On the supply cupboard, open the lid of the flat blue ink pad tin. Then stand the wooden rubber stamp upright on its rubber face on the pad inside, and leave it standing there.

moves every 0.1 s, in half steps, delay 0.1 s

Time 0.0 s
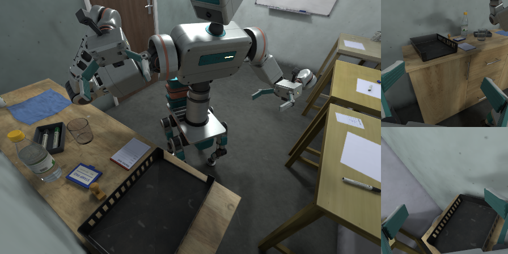C545 R459559342531531410406526477144e390608409 L591611406416521449455525586144e666648503

hold
R496504501501502502500 L498500497501502502500
R489514499504504502500 L497500492
R475530497508508504500 L493500488502506506500
R456552496514512504495 L492502483502508506496
R439574497521518507500 L489502476503510510500
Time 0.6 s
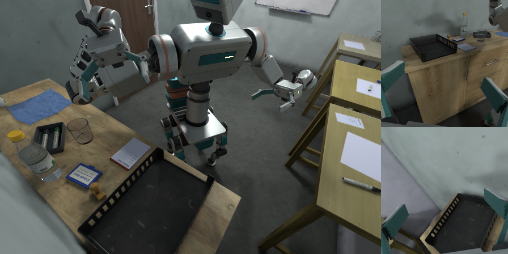C545 R457561342529533410406526479144e390608410 L591611405415520451455524586144e665648502

R425596498527524509500 L482502468506514513493
R417610502531528511500 L479502460506516518500
R412618505533530512495e480524562 L476502453508520519497
R413622510533530512500e471512579 L474504447509522521500
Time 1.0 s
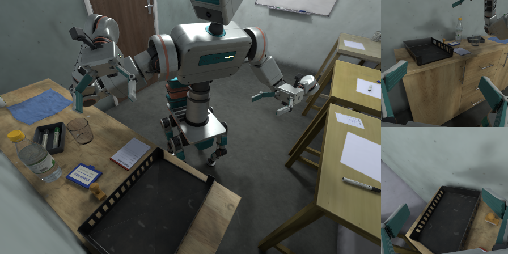C545 R446574341518545412403524493139e390615414 L588611401411515457460519590137e662650495

R416622516533530512500e465498591 L471502441509524524500
R419622520533530512500e465486594 L470504442509526524500
R422624523533528512500e467476594 L471502444509524524500
R425626528533528512500e467466594 L474502447507522522500
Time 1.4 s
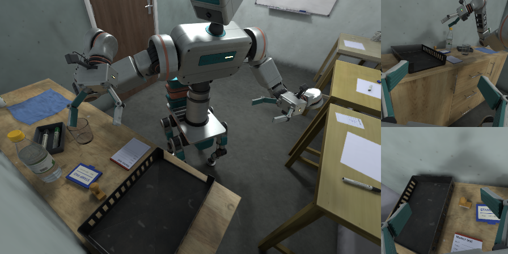C545 R432594343500560420402517512134e385617428 L584611392405505471471510595134e656651483

R429626530531528511500e473456585 L476502450508520519500
R436618532530526509500e479456570 L481502459506516518500
R446606532526524510500 L485502468506512513500
R458584528521518507500 L489502476505508509500
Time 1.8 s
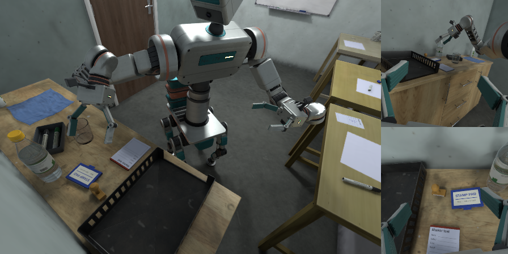C545 R421615348485573433405507530134e381611443 L580612384402494483483503598134e650650471

R470560521515514506500 L491502482503506508500
R483536514 L494502487
L497500492501502502500
R497508502503502500500 L500500497500502500500
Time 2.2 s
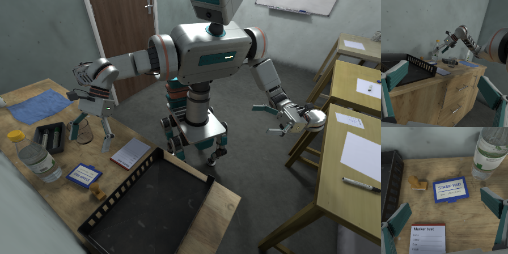C545 R415626352477578442408501538134e380609447 L578612380401490487487500599134e647649467

L500500500
hold
R500500500
R500500500 L500500500
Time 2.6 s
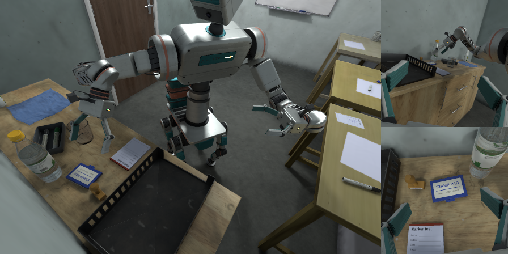C545 R414627352476579444408500539134e380609447 L578612380401490488488500599134e646649466

R498508497
R497518492
R490538485
R485554478500500500497
R481570472e502516519
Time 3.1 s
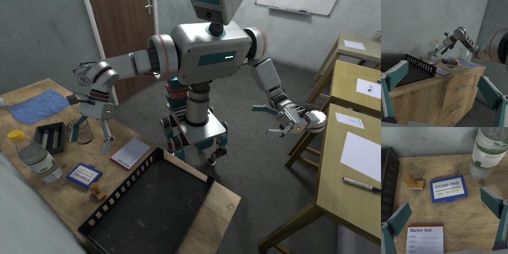C545 R414630351476579444408500539134e380610448 L578612380401490488488500599134e646649466

R481578469e501508517
R479578470e500502516
R482572474e499498511
R487556480e499498506
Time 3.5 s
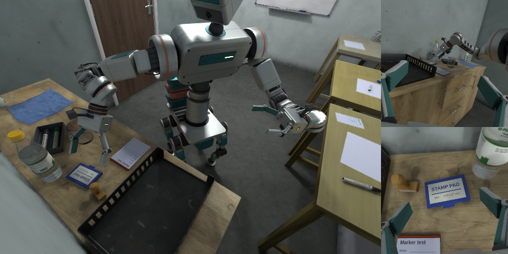C545 R411642346476579444408500539131e380611450 L578612380401490488488500599134e646649466

R492538486e500498503
Re498498504
R498508497
hold
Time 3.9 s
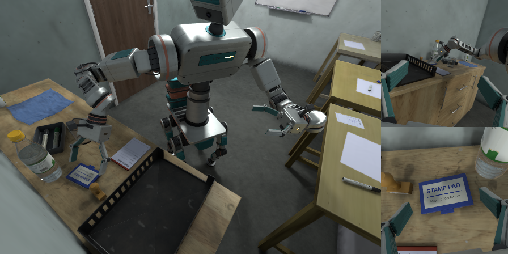C545 R409649343476579444408500539131e380611450 L578612380401490488488500599134e646649466

hold
hold
R500500500500500500494
R499504498
R499510496500500500488
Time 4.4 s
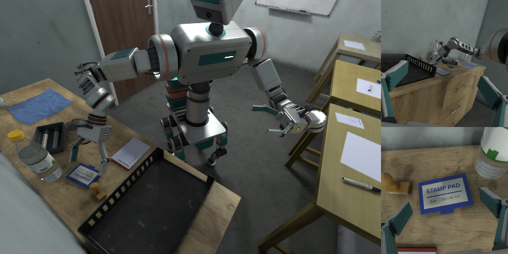C545 R409650343476579444408500539131e380611451 L578612380401490488488500599134e646649466

R499512496
R499514496e499494498
hold
hold
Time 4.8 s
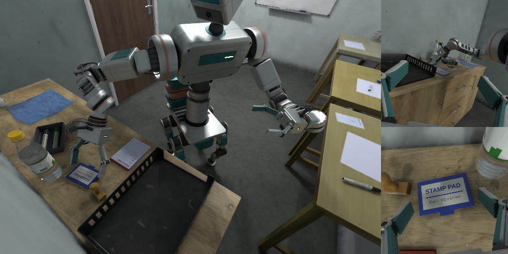C545 R408651343476579444408500539119e380611450 L578612380401490488488500599134e646649466

R500502500
R500500500500500500478
hold
R500500500
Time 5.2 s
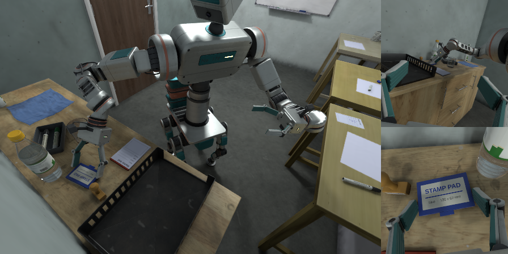C545 R408652342476579444408500539109e380610450 L578612380401490488488500599134e646649466

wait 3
R500490500
R500478500500498500500
R502452499500492500500
R504426499500484500500
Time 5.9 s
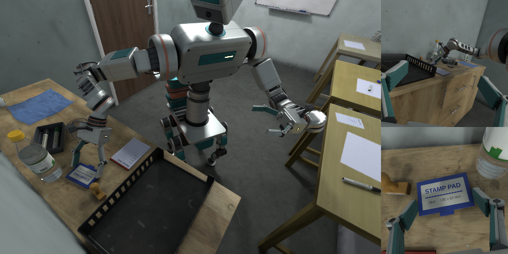C545 R408651342476579444408500539108e380610450 L578612380401490488488500599134e646649466

R508398501498474501500
R512378503498468501500
R524368504498460501500
R541368506500454500500
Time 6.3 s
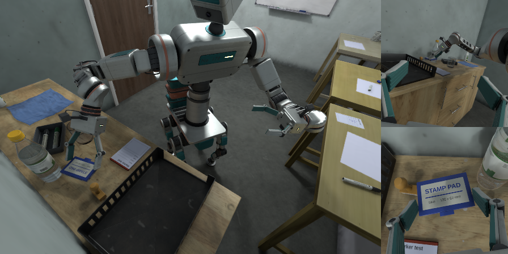C545 R410634343484579441403500525108e379608450 L578612380401490488488500599134e646649466

R564380510500446500500
R588396515500442500500
R609422519500438500500
R626444521500436500500
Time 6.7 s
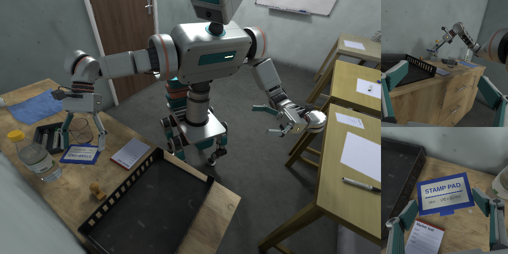C545 R418617344500579439400500500108e379605447 L578612380401490488488500599134e646649466

R635464523499436498500
R639476525499436498500
R642482528499436498500
R642486528499436498500
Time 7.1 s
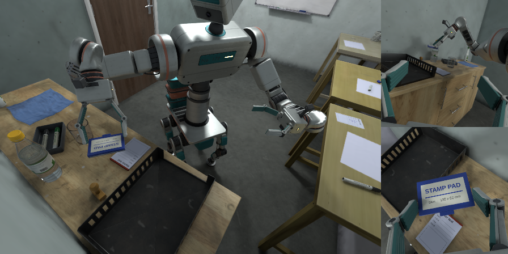C545 R439609347521579443406500465108e379603439 L578612380401490488488500599134e646649466

R642486528499434498500
R642488528500434500500 L499500498
R642486528502434499500 L492500496
R642486528502434499500 L481500492
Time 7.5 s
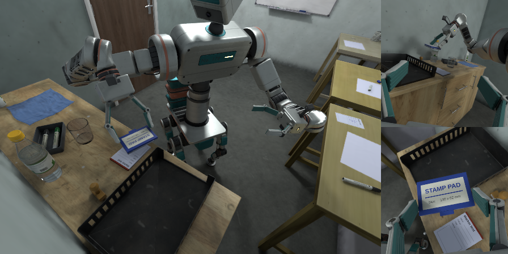C545 R462606352540579454425499433108e381599428 L578612380401490488488500599134e646649466

R641486527500434497500 L462500487
R641486527500434497500 L441500477
R641486527500436497500 L417502469
R641486527500436497500e554424407 L401502461
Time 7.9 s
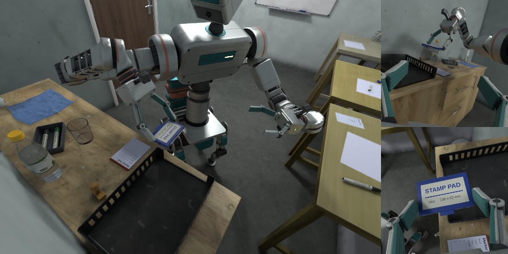C545 R488604357555579475459500409108e387585410 L571612377401490488488500599134e642649463

R639486528499438498500e567428404 L385500458e461506467
R635488526499442498500e577432404 L381500456e425502450
R624488525500448497500e579442413 L381496459
R606490521500456497500 L382492463
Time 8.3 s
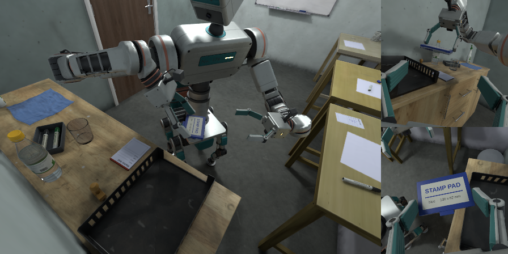C545 R508602361560580493489500401108e395576398 L556613371401490488488500599134e636649457

R579494517500468497500 L390492470
R555496508500480497500 L399492475
R529498505 L410488482
L416486487
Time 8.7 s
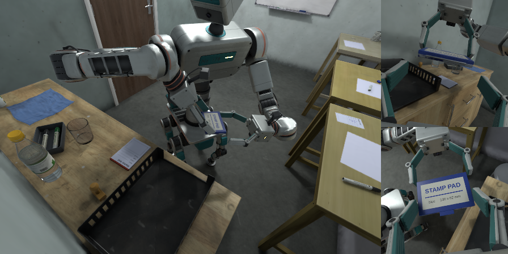C545 R523600364561579507511500401108e407569387 L536611365401489489489500599134e620647448

L436488490
L457492493
L476496496
R500500500
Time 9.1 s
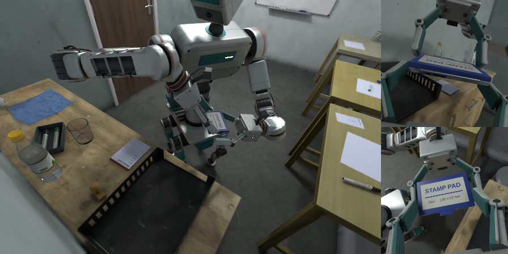C545 R524600364561579507512500401108e407569387 L526609364401490488488500599134e616646446

hold
L500500500
R500500500500498500500
R500498500
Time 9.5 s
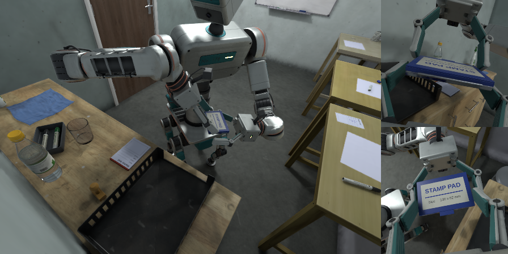C545 R524600364561579507512500401108e407569387 L524609364401490488488500599134e615646446

hold
hold
L500496503500500500485
L498492504500500500463
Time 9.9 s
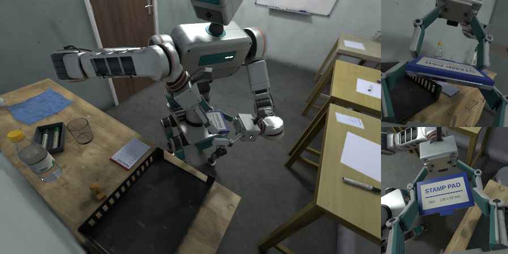C545 R524600364561579508513500401108e407568387 L524609364401490488488500599134e615646446

L498492504
hold
L498496501
hold
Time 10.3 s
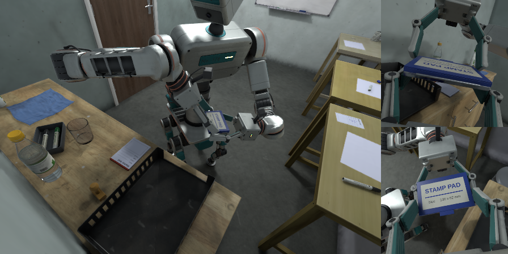C545 R524600364561579508513500401108e407568387 L524608364401490488488500599108e615646446

hold
hold
hold
L498496501
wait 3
R502498499 L497496500
R503490500
R503480500
R506472501 L498500501
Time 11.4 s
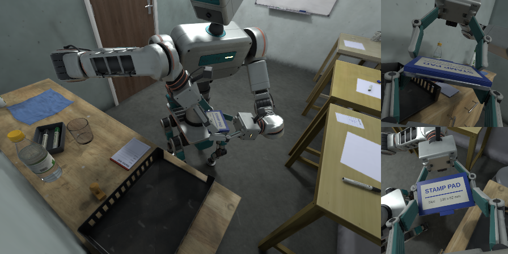C545 R524599364561579508513500401108e407568387 L524608364401490488488500599108e615646446

R513464500
R521456501
R531454504
R539454505
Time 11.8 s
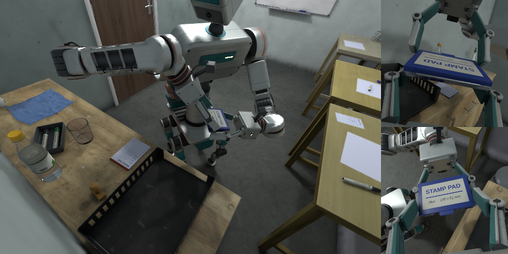C545 R525595364560580508513500401109e409565386 L525607364401490488488500599108e615646446

R548460506e538476477
R556466507e538478477
R560476509e545484473
R562484507e546484474
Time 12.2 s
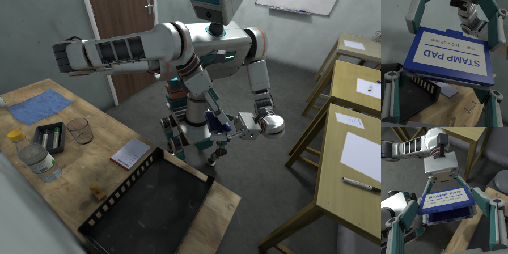C545 R531588365560580508513500401109e415560383 L525608364401489488488500599108e615646446

R563492509
R562498507
R555504508
R545506505
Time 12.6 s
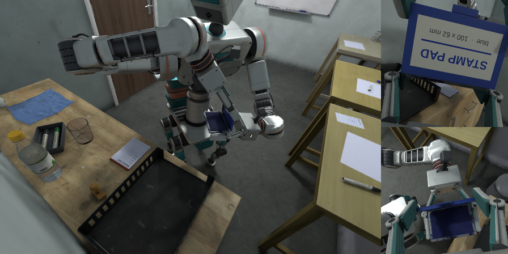C545 R540586366560580508513500401109e422557379 L525608364401489488488500599108e615646446

hold
hold
hold
R508500501
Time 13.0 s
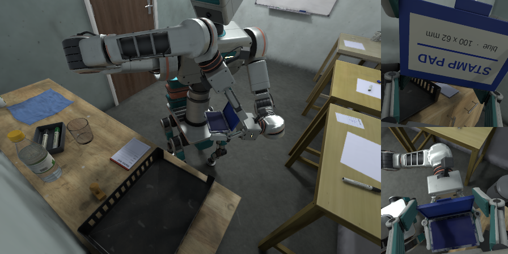C545 R545587367559580508513500401109e426555378 L525608364401489488488500599108e615646446

hold
hold
L490500500499500498524
hold
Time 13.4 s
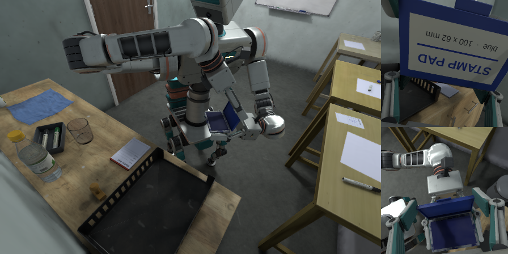C545 R545587367559580508513500401109e427555378 L525608364401489488488500599108e615646446

hold
hold
hold
hold
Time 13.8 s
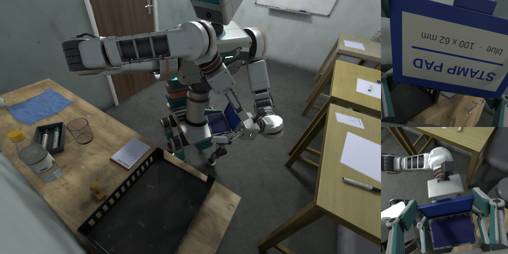C545 R546587367561578508513500401109e426556378 L524607364401489488488500599133e615646446

hold
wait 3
L503504500
hold
hold
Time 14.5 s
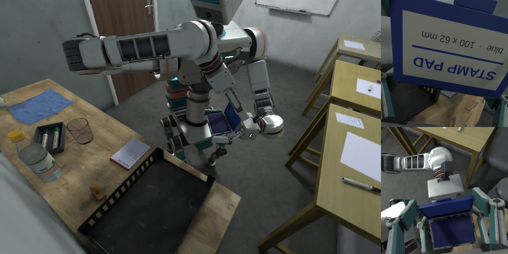C545 R546587367561579508513500401109e426556378 L524608364401489488488500599133e615646446

L500500500
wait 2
L506506501
L512514503
L528528503
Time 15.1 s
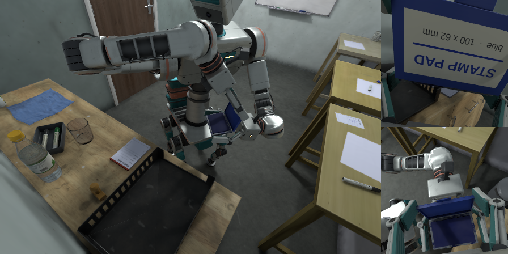C545 R546587367561579508513500401109e426556378 L525609365401490488488500599133e615646446

R497500500 L548536506
R490502497498504501500 L576534509
R478504495498510501500 L600526513e553514532
R456506489500518500500 L616514521e563510535
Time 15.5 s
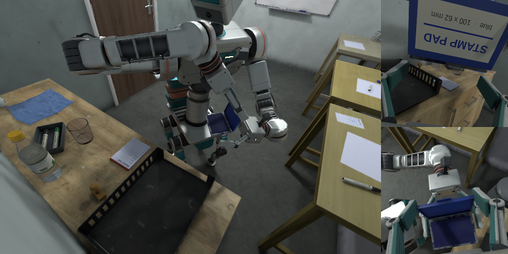C545 R545587367561579507511500401109e425556378 L535614366401489488488500599133e621649450

R431510483500528500500 L622506526
R403514474501540502500 L623500533
R385520471501550502500e403544558 L622494539
R373522468501556502500 L619490544
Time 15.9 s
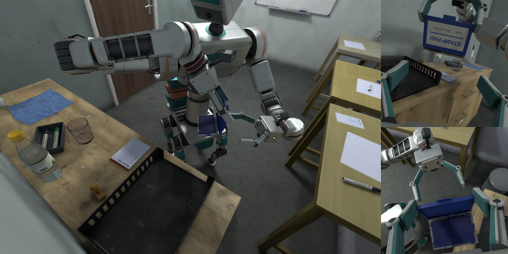C545 R534589364562578497495500400109e416559383 L553615370401490488487500599133e630650455

R364524467501560502500 L614488545
R363522465500562503500 L602488542
R363522465500564503500 L585490537
R363524465500566503500 L562492527
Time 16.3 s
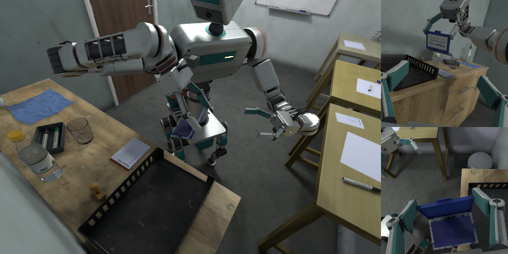C545 R512593358558578477463500407109e400568394 L571613377401490488487500599133e642649463

R362524464501568502500 L540494519
R360524465501570502500 L523496510
R362524466501570502500
R362524466501570502500
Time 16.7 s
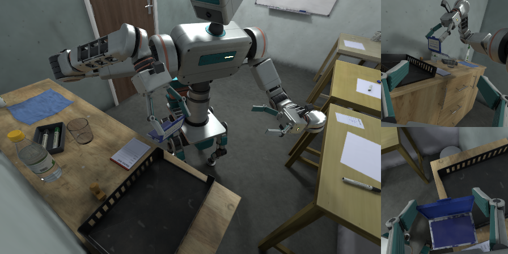C545 R490597353545578457431500428109e390580406 L578612380401490488488500599133e647649466

R360524465501570502500
R359522466501570502500e477546546
R359522466502568503500e481536543
R360522468502568503500e482528542
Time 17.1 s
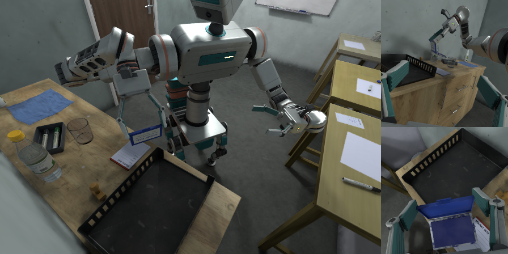C545 R468601347526578444409501459109e385591415 L578612380401489488488500599133e647648467

R360524468500566503500
R360526468500566503500
R360528468500564503500
R364536470501564502500
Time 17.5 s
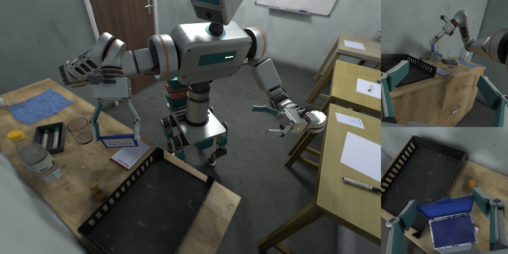C545 R445605342504578438400500494108e382596422 L578612380401489488488500599133e647648466

R367548470501562502500
R374564472501562502500
R381576474501560502500
R393590477501558502500e493498523
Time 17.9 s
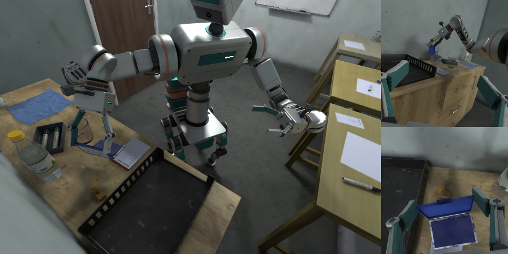C545 R424613337483579441404501529109e381600428 L578612380401489488488500599133e647648466

R406598480501554502500e490476523 Le499500498
R421596483501548502500e489462519
R436586487501540502500e494456505
R457568491500528500500e497464500
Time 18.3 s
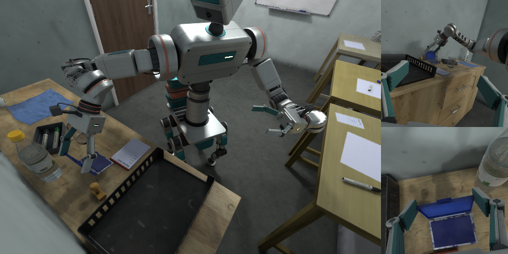C545 R409628334466579449417500556109e380598432 L578612380401489488488500599133e647648466

R473552495500518500500e499476498
R486538498e500490500
R494526499e500494500
Re500496500
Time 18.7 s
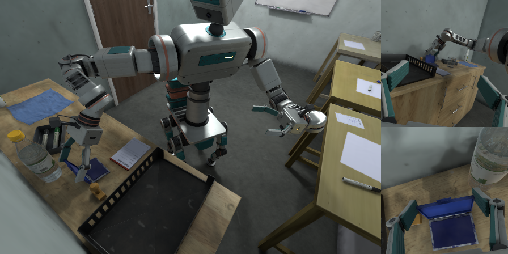C545 R404637333460579452423500564109e379593432 L578612380401489488488500599133e647649466

R500508500502500499513 Le494502502
hold
hold
R500500500500500500500
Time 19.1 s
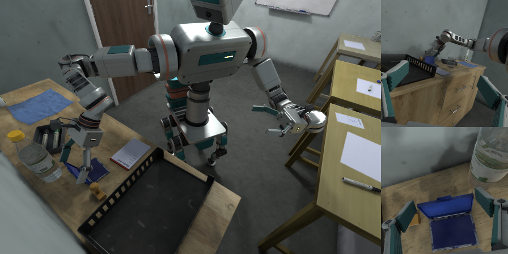C545 R404639333461579453423500564122e379593432 L578612380401489488488500599133e646649466

hold
hold
hold
hold
